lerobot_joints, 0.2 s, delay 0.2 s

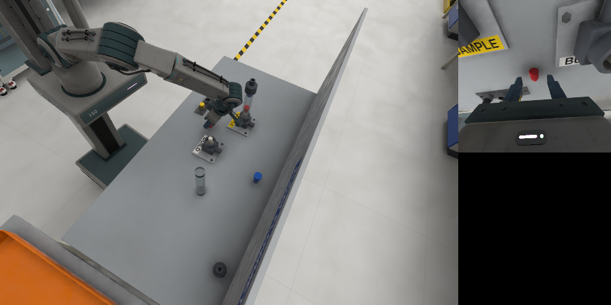R joints 3 62 40 81 -27 71 -142, 540 214 888, -38 -2 -93, 5 -100 0, 52. Torso joints 572. Camera 912 -282 1664, -24 46 -85, 81 58 9
{"j1.pos": 2.6, "j2.pos": 61.5, "j3.pos": 40.2, "j4.pos": 80.7, "j5.pos": -27.3, "j6.pos": 70.7, "j7.pos": -141.5, "grip.pos": 47, "t1.pos": 571.9}

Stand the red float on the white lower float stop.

{"j1.pos": 2.2, "j2.pos": 63.3, "j3.pos": 39.4, "j4.pos": 80.6, "j5.pos": -28.2, "j6.pos": 68.7, "j7.pos": -141.4, "grip.pos": 47, "t1.pos": 572.0}
